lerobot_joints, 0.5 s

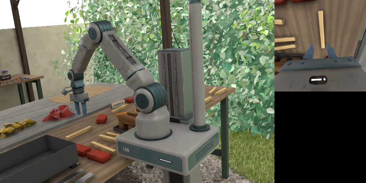R joints 90 36 -6 98 5 46 -99, 17 -531 121, -1 0 -100, 2 -100 0, 44. Torso joints 549. Base. Camera 952 686 585, -74 -63 -24, -63 77 -9
{"j1.pos": 89.9, "j2.pos": 36.5, "j3.pos": -6.2, "j4.pos": 98.0, "j5.pos": 4.6, "j6.pos": 45.8, "j7.pos": -99.0, "grip.pos": 40, "t1.pos": 548.6, "forward.pos": 0.0, "left.pos": 0.0, "turn_left.pos": 0.0}

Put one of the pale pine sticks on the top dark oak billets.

{"j1.pos": 89.3, "j2.pos": 37.6, "j3.pos": -6.0, "j4.pos": 95.9, "j5.pos": 4.5, "j6.pos": 46.4, "j7.pos": -98.6, "grip.pos": 40, "t1.pos": 548.6, "forward.pos": 0.0, "left.pos": 0.0, "turn_left.pos": 0.0}
